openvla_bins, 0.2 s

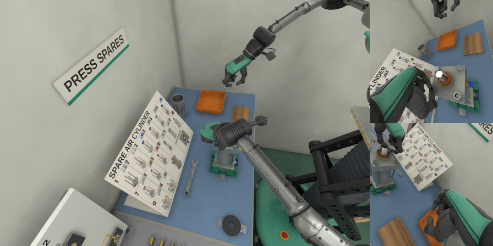R 221 -167 797, 10 67 73, -98 20 -4, 8, tips 17 30 106, 18 64 108, 6 44 74, -10 40 66, -21 39 60. L 116 78 648, 10 66 74, 38 66 -64, 2, tips 17 -35 106, 18 -59 108, 7 -44 63, -10 -41 57, -22 -41 52. Base. Camera 729, -10 -67 -74

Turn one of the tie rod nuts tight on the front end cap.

128 128 128 128 128 128 21 128 128 128 128 128 128 128 128 128 128 128 128 128 128 128 128 127 129 134 175 181 0 128 127 127 129 129 127 128 128 128 128 128 128 128 128 128 128 128 128
